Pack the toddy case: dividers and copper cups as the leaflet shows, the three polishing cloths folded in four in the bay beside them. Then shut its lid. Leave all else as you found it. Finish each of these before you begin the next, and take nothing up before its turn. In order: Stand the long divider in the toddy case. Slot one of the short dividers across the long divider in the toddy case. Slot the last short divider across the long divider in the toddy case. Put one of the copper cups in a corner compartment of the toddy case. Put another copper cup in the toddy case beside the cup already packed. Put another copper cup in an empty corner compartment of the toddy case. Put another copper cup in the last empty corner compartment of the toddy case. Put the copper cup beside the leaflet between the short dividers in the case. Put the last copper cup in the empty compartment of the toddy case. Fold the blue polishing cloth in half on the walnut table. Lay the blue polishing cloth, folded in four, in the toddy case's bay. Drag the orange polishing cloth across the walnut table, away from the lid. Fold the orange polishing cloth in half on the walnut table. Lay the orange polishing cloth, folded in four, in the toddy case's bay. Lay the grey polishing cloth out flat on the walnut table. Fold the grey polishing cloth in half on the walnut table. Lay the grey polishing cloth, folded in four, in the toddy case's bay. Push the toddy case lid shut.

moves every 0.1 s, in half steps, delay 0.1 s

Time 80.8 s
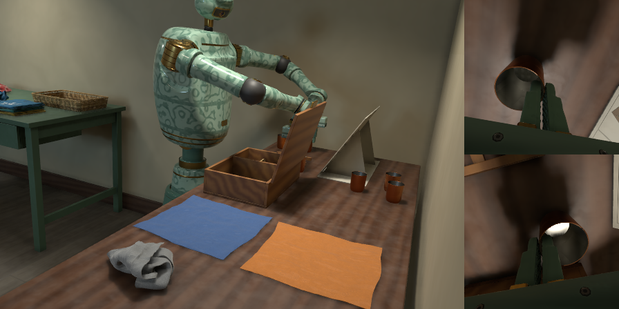C516 R573613651501600500590499457005e522540602 L607614727500600501590500457005e567524776

hold
R497486500 L498494499
R496470499 L498486499
R496446499 L497476500
R494432500 L496468502
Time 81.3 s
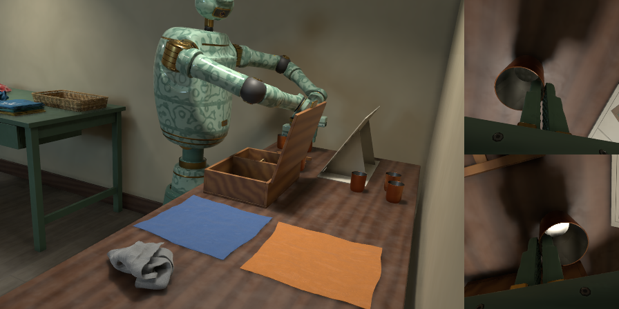C516 R573610651501600500590499457005e522537600 L607612726500600500590500457005e566523777

R492418501 L497462500
R490416499 L497460500
R485426496502506501500 L497458500
R481444492502514501500 L496460499
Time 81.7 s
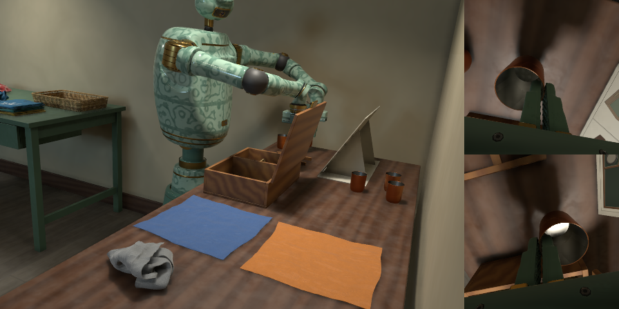C516 R572593651501600500590499456005e523527596 L606605727500600500590500457005e565519779

R475466486499522502500 L494462498
R469486484499528502500 L491466495
R465496483500532500500 L488472490
R463500482500534500500 L485476484
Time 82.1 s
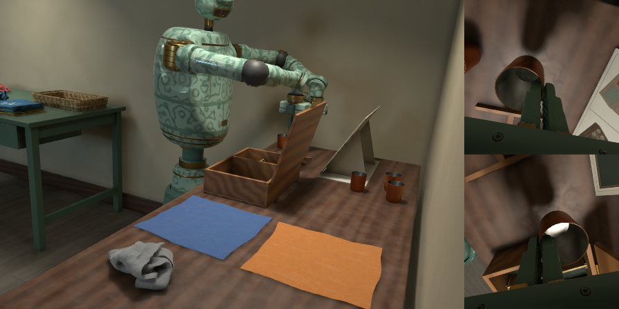C516 R566588648501600500581500442005e521522590 L605597726500600500590500457005e564517781

R464500480500534500500 L481480479
R464500480502532501500 L478484476
R464498480502532501500 L476490472e508490488
R464498480500532500500 L475492471
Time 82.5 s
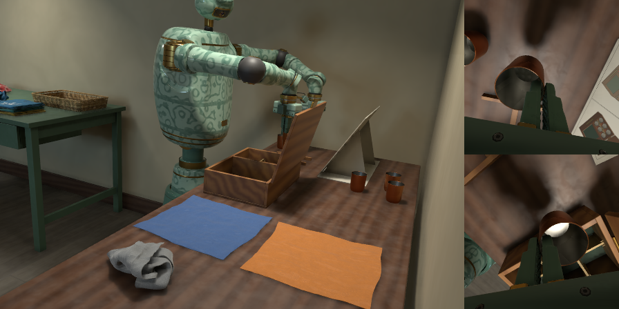C516 R559588644501600500565500424005e517520584 L601594721500600500590500457005e565515780

R466498481499534502500 L473492470
R466500481499534502500 L473492470
R466498481500532500500 L473492470
R464500480500532500500 L473494470
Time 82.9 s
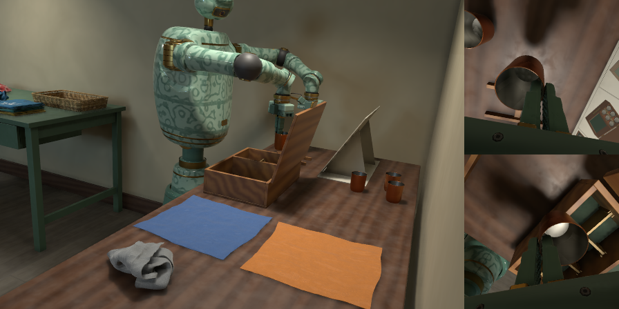C516 R552588640500600500545500411005e514517578 L596592715500600500590500457005e567515777

R463498482500532500500 L473494470
R463498482500532500500 L473492470
R466500481500534500500e480496475 L473492470
R466500481500534500500 L473492470
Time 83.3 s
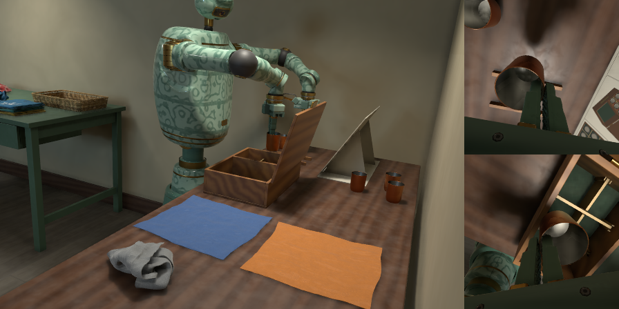C516 R545587637501600500523500403005e509515573 L591591709500600500590500457005e568515774

R464500480499532502500 L473492470
R464498480499532502500 L473492470
R465498483500532500500 L473494470
R465498483500532500500 L473494470
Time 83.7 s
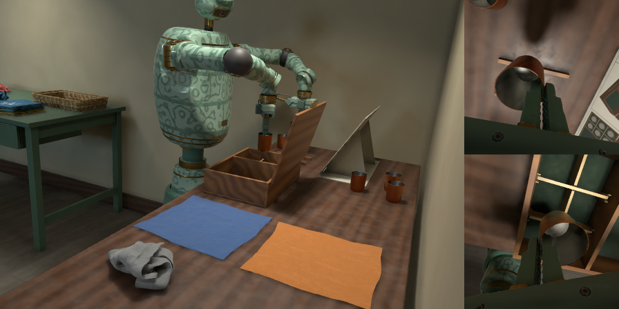C516 R538588633500600500499500400005e505513569 L585590702500600500590500457005e570515770

R466498481500532500500 L473492470e511494475
R466498481500534500500 L473492470e511492475
R463500482502534501500 L473492470
R466500481502532501500 L475492471
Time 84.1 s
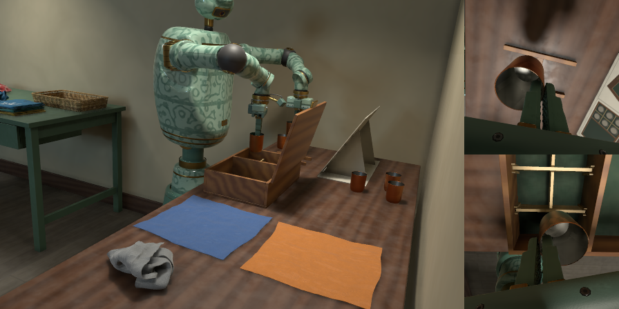C516 R530587629501600500475500403005e500511564 L580589696500600500590500457005e573514765

R472502484500528500500 L478492473
R476504488499522502500 L480494478
R485512493499512502500 L485496484
R494518498 L489498488
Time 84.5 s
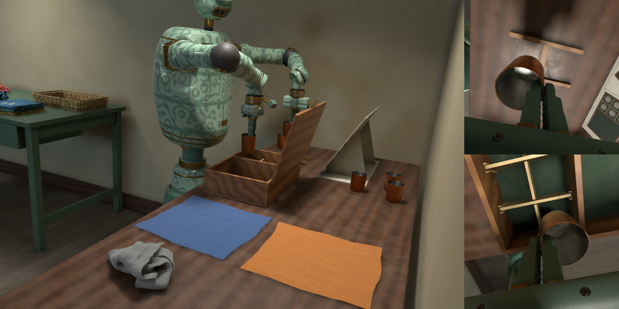C516 R525588626500600501458501409005e496511562 L575587691500600500590500457005e574514761

R497514500 L494498495
hold
hold
hold
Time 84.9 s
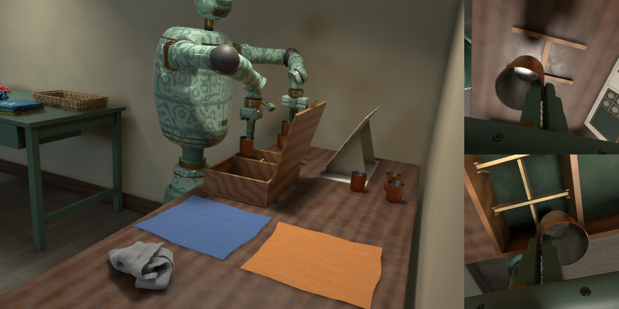C516 R524591625500600500457500410005e496512562 L574587690500600500590500457005e574514760

R501508498
R501520498
R500532497
R498540499
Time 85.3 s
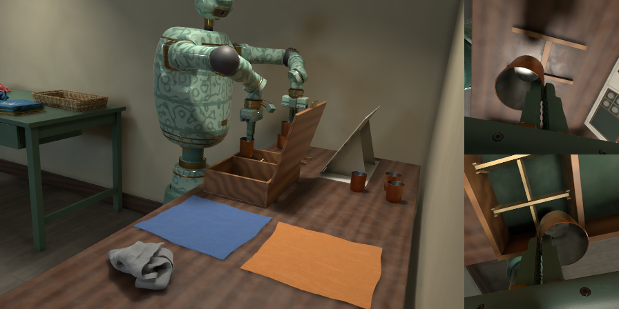C516 R525594625500600501457500410005e496515562 L574587690500600500590500457005e574514760

R498546499
R500546500
R500546500
R500544500
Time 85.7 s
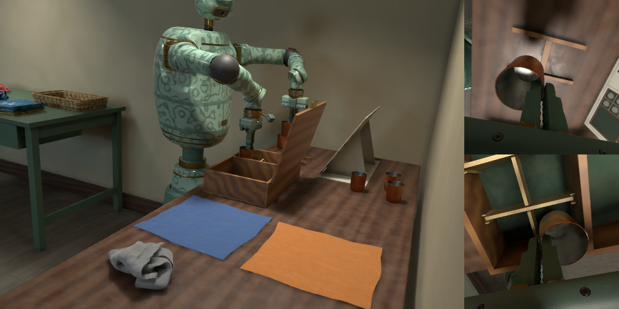C516 R525603625500600501457500410005e497522563 L574587690500600500590500457005e574514760

R497534500
R497522500
R500510500
hold
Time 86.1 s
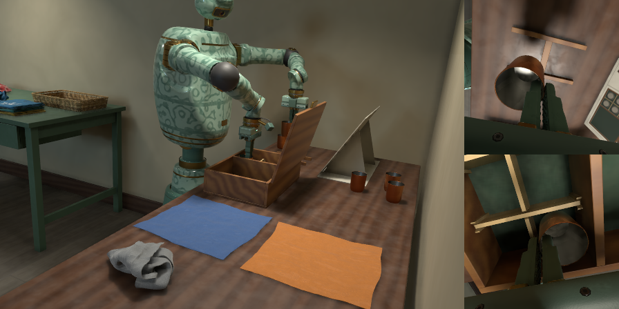C516 R525610625500600501457500410005e497526563 L574587690500600500590500457005e574514760

hold
hold
R500500500
R500504500
R497506500
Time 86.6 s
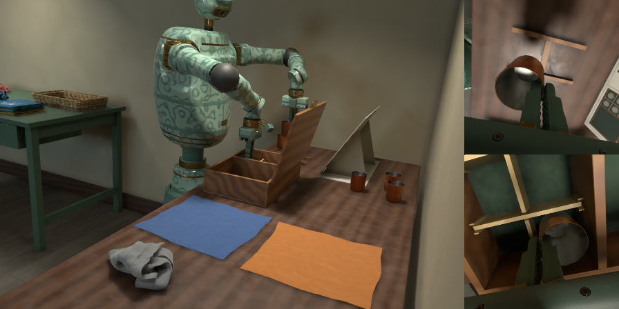C516 R525611625500600501457500410005e497526563 L574587690500600500590500457005e574514760

R497506500
R500498500
hold
hold
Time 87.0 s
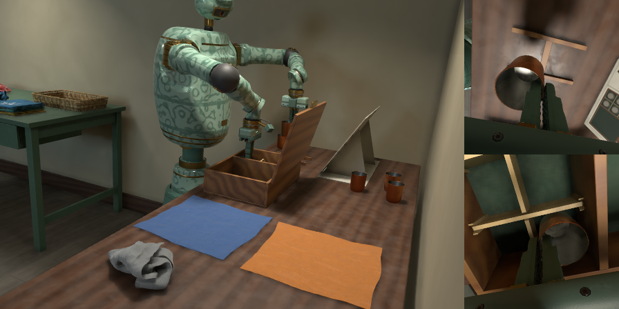C516 R525611625500600501457500410005e497526563 L574587690500600500590500457005e574514760

hold
hold
hold
R497500500500500500511
hold
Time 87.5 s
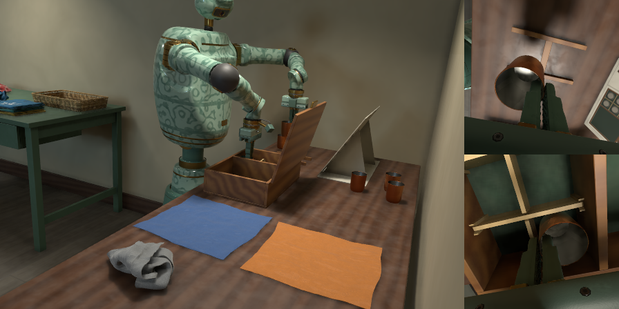C516 R525611625500600501457501410016e497526563 L574587690500600500590500457005e574514760

hold
hold
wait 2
R500484500
R500464500
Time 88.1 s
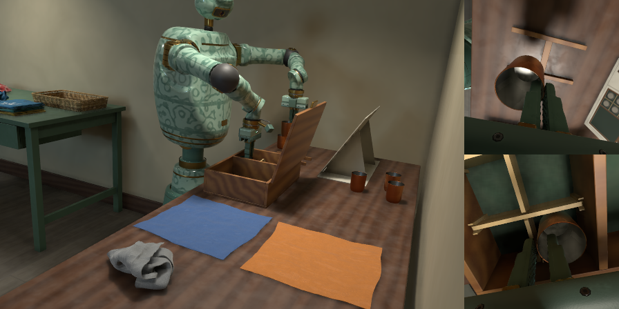C516 R525610625500600501457500410016e497526563 L574587690500600500590500457005e574514760

R499444502
R497430497
R493428486
R486434470 L498498499
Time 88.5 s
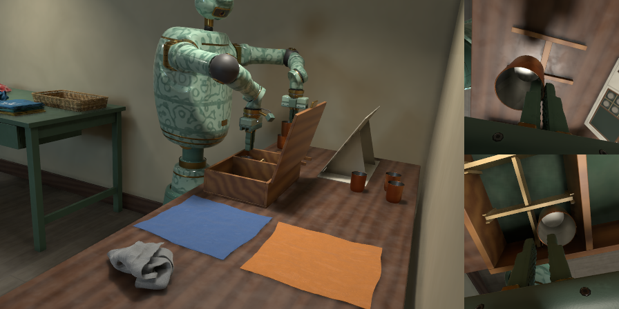C516 R524597624500600500457500410016e495516561 L574587690500600500590500457005e574514760

R477452447 L492498488
R468468426 L482498474
R463478416 L471498460
R463478414 L463498448
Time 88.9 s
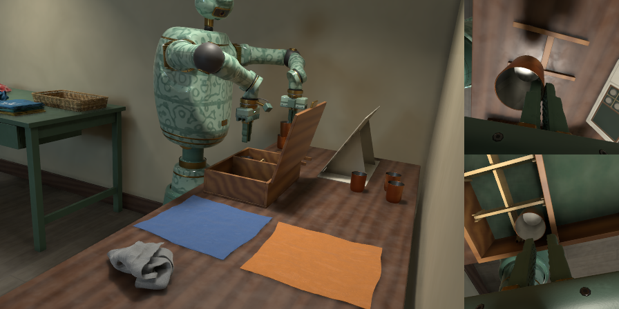C516 R519589610500600500457500410016e479511553 L571587685500600500590500457005e576514755

R466480413500500500500 L458498438
R465480415 L455500433
R465480412500500500500 L452500430
R465480412 L449498430
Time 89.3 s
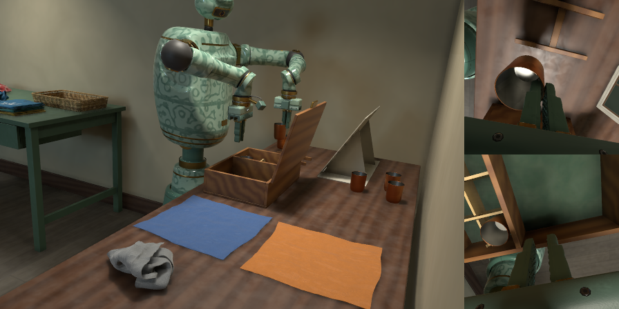C516 R511584591500600501457501410016e455511548 L562587672500600500590500457005e578516741

R466480413500500500500 L449498430
R466480416 L450498432
R471482423 L450498432
R475484437500500500500 L450498432
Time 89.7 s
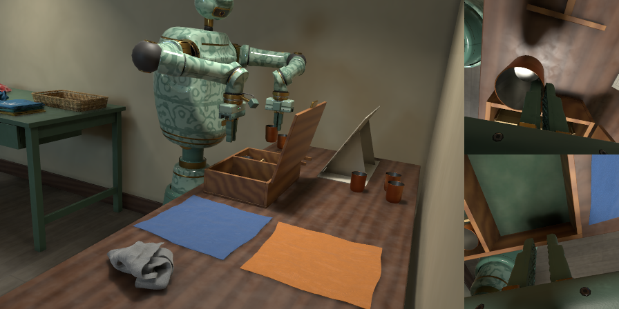C516 R504580574500600501457501410016e436514549 L552587657500600500590500457005e577518724

R482488453 L450498432e482502419
R486492467 L450498432e478502421
R493496484 L450498432e472504421
L449500433
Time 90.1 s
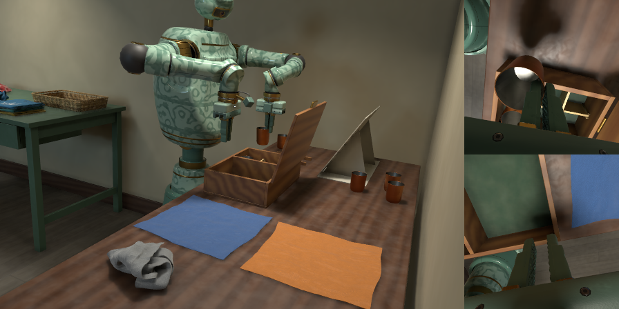C516 R501579566500600501457501410016e431515550 L543587645500600500590500457005e574519711

L456500441
L464502453
L479508472
L492514488
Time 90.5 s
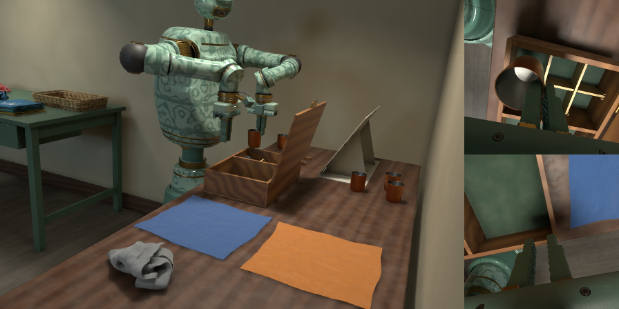C516 R501579566500600501457501410016e430515550 L534588633500600500590500457005e566521696

L498512499
hold
hold
hold
L502508501
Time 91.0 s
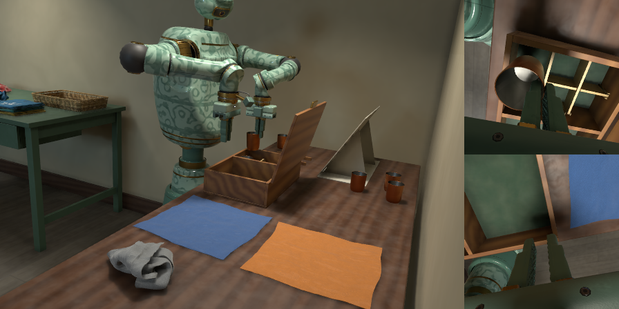C516 R501579566500600500457500410016e430515550 L533590633500600500590499457005e566522696

L504520501
L503534500
L501542498
L500548500
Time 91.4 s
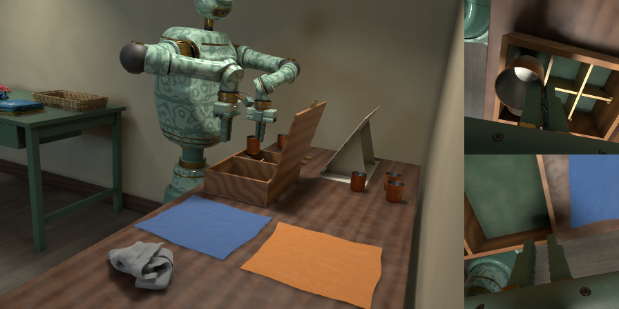C516 R501578566500600500457500410016e430515550 L534596632500600500590500457005e566526696

L500548500
L499548502
L500544500
L500534500
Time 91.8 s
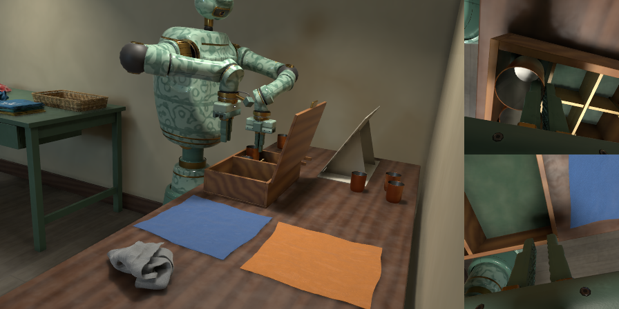C516 R501578566500600500457500410016e430515550 L534606632500600500590500457005e564532696

L499524502
hold
L500502500
hold
